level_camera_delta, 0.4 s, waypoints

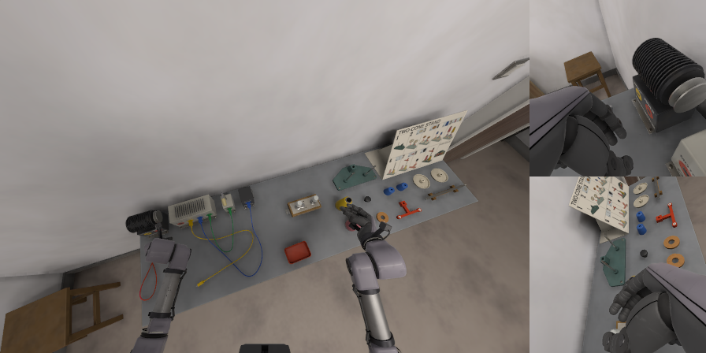R 307 653 171, -53 43 73, 80 53 27, 22, tips 15 28 124, 22 66 125, 5 65 125, -11 40 66, -27 38 59. L -439 831 72, 6 93 36, 93 -19 33, 22, tips 15 -28 124, 22 -65 126, 5 -65 125, -11 -40 66, -27 -38 59. Base. Head 0 65. Camera 938, 0 91 42, 100 0 0

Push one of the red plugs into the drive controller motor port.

R500500501500500500499t500499500i500500500m500500500r500500500l500500499 L500500500500500500501t500501500i500499500m500500500r500500500l500500500 B475556481 E500500
